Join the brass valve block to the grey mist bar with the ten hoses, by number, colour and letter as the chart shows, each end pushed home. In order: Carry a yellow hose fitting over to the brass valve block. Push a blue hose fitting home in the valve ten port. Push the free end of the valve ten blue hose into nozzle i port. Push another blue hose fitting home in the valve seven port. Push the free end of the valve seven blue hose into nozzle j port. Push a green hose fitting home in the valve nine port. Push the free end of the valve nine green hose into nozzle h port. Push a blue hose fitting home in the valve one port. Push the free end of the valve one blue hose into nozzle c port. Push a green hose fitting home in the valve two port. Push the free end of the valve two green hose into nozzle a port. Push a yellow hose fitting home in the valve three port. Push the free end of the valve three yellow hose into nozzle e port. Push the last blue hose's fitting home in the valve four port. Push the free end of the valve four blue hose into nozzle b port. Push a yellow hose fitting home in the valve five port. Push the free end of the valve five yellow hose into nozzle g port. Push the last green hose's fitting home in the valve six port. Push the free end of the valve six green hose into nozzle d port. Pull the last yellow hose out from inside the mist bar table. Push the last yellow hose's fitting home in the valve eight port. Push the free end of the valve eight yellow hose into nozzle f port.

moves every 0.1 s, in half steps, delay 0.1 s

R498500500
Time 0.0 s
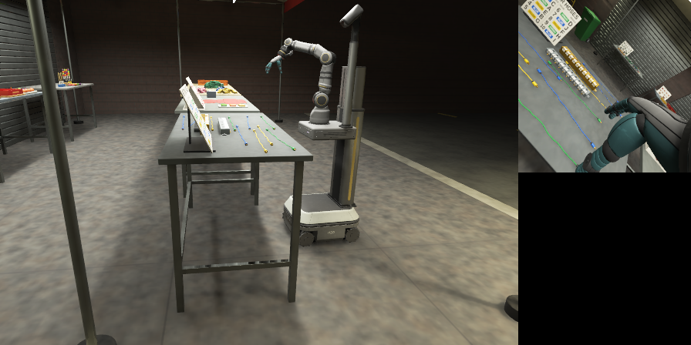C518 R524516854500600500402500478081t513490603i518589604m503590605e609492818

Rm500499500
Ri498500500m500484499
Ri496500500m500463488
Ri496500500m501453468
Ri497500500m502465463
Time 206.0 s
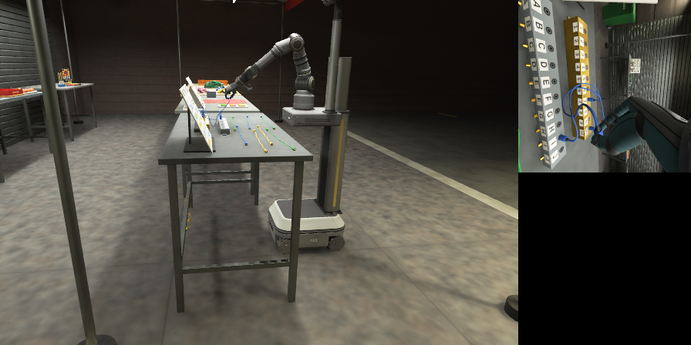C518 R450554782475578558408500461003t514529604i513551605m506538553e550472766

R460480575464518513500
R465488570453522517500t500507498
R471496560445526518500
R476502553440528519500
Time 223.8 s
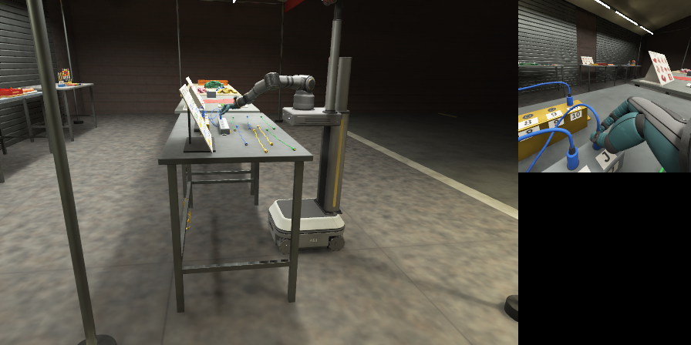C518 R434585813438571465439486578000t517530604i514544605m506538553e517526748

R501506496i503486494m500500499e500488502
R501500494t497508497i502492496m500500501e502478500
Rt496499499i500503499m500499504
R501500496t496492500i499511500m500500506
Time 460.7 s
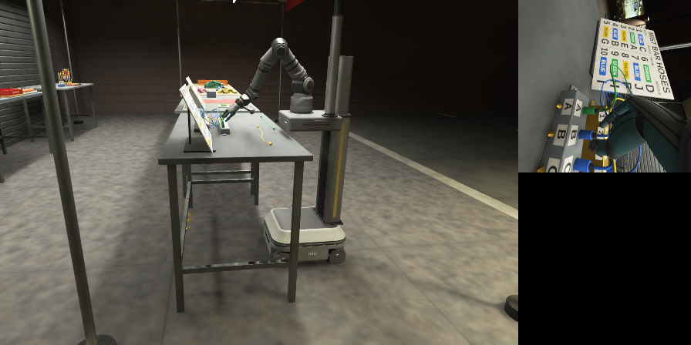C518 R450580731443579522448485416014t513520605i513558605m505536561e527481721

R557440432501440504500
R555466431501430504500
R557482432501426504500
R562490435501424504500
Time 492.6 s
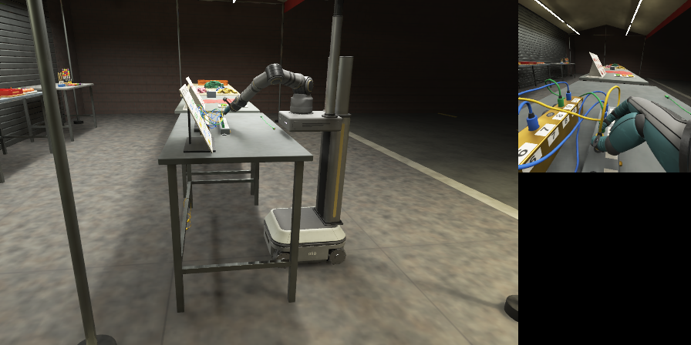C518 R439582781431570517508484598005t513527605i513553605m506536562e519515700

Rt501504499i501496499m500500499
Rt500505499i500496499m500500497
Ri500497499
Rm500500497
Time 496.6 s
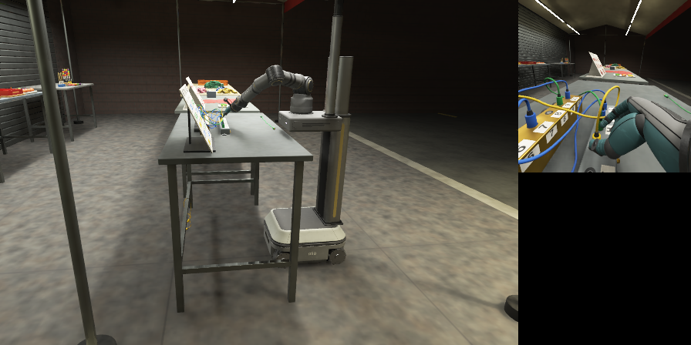C518 R441583781431570517508484598013t513521605i513558605m505536562e520517698

R521480497
R517484496
R512490500
hold
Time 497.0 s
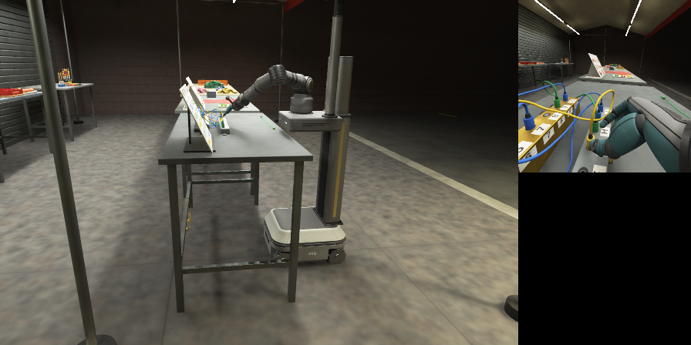C518 R444580780431570517508484598013t513521604i513558606m505536562e523516696

hold
hold
hold
R500486502
R500472502502500502500
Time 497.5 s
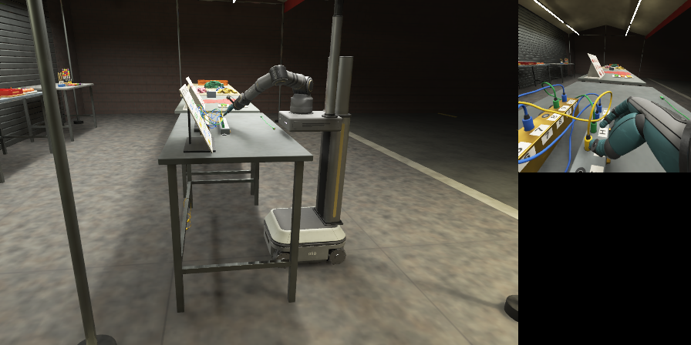C518 R445579780431570517508484598013t513521604i513558606m505536562e524517695

R500458502501500504500
R500454500503498505500
R498450500507500507500
R496450497511500508500
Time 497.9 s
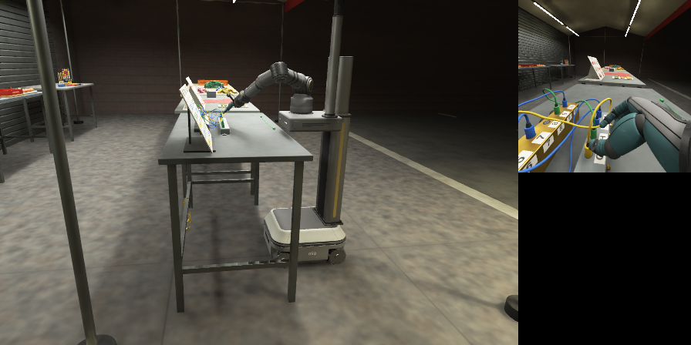C518 R445574780430569517508484598013t513521604i513558606m505536562e525512696

R496450497514504512500
R498450498515508518500
R500452498517512523500
R501456496517516525500
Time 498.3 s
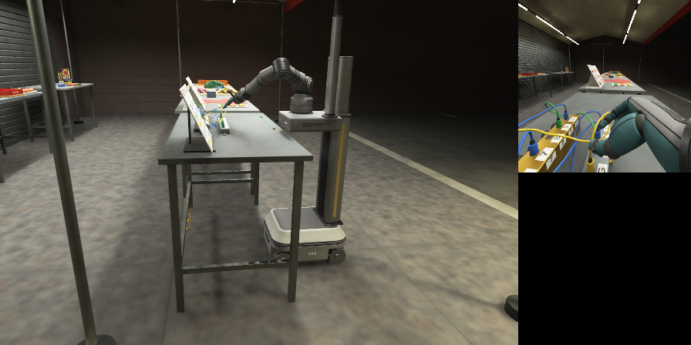C518 R444567780426564522510478597013t513521604i513558606m505536562e527507696

R500466498515514520500
R500476498510510516500
hold
hold
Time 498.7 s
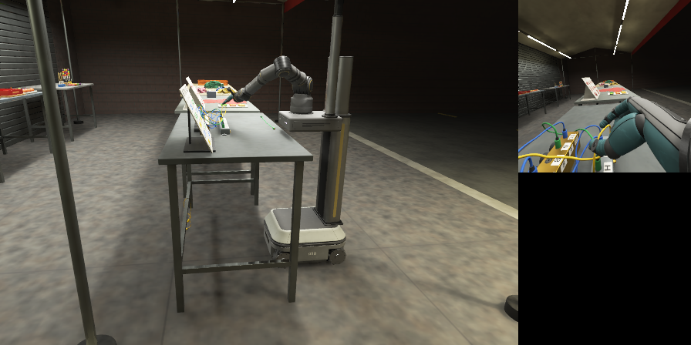C518 R444561780422554531519473594013t513521604i513558606m505536562e528506696

R500498502502502502500
hold
hold
hold
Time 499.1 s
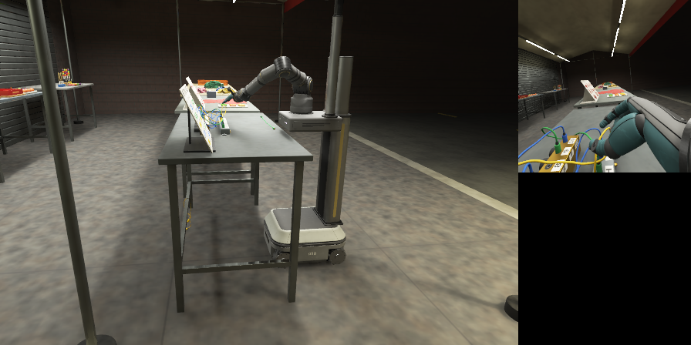C518 R444560780421551534522472593013t513521604i513558606m505536562e529506696

hold
R503502505498502502500
R510508512491508507500
R523520522482518513500e487478518
R538532532470528524500e479464533
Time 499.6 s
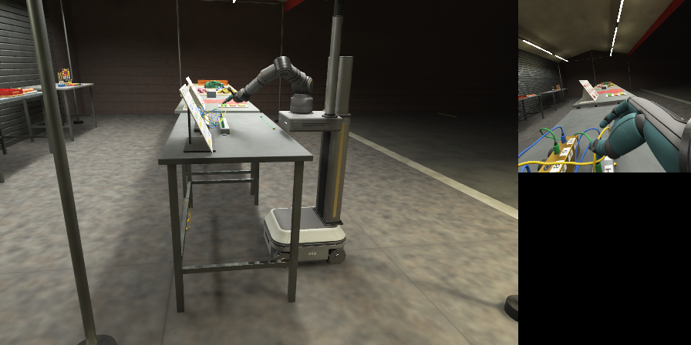C518 R445560780421550534524474594013t513521604i513558606m505536562e528506696

R553542538461542533500e472448550
R569550541451554543500e472436567
R583552537446568553500e473424583
R595548528440580562500e481416598
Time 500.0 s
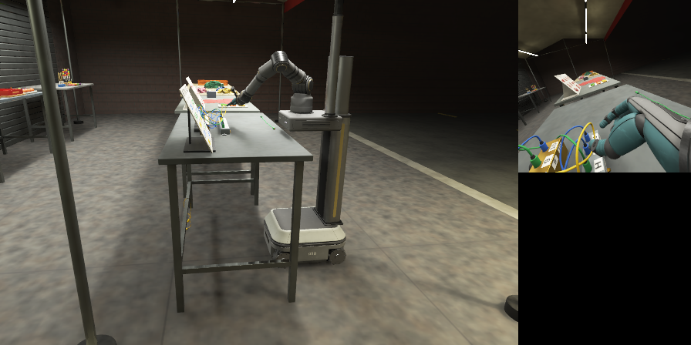C518 R453566786421544542546499589013t513521604i513558606m505536562e525500702

R603538513439592570500e493408612
R607524498440602576500e510404625
R603510477437610586500e529404634
R585494456433618597500e550406637
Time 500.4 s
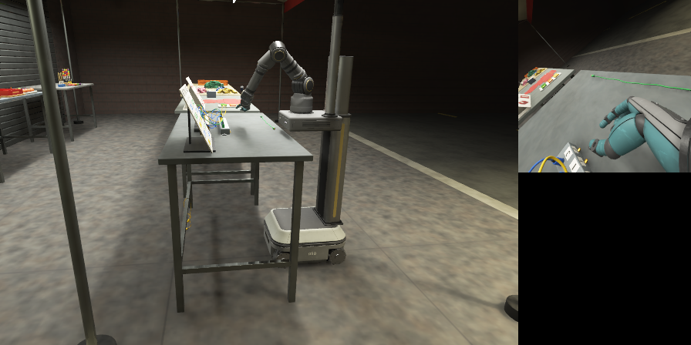C518 R467572789429535562571540559013t513521604i513558606m505536562e523487717

R552482437427620610500e571414632
R516464423423620622500e589426619
R486442419422618630500e605438597
R467416420426618632500e619448570
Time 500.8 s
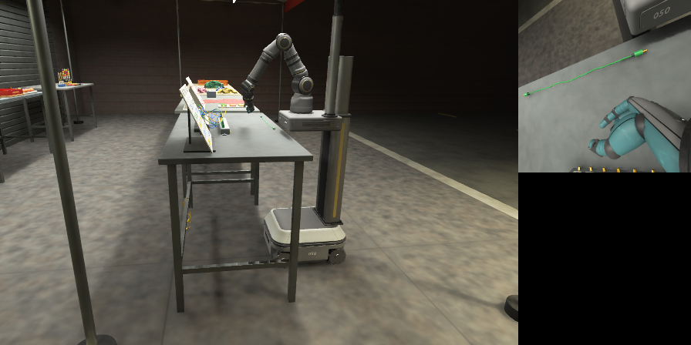C518 R479571782458532585551586493013t513521604i513558606m505536562e531473737

R460392427428616629500e629458542
R459376435433610621500e631470514
R462368442436602614500e627482489
R467372449444592605500e616492465
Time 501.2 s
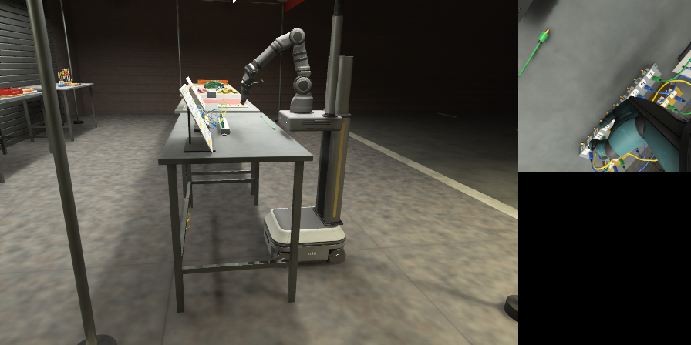C518 R474555769488550586461577449013t513521604i513558606m505536562e549466746

R475384454450582594500e603502449
R480400459455572582500e584508436
R485418463463560569500e567514433
R487434468469550558500e550516435
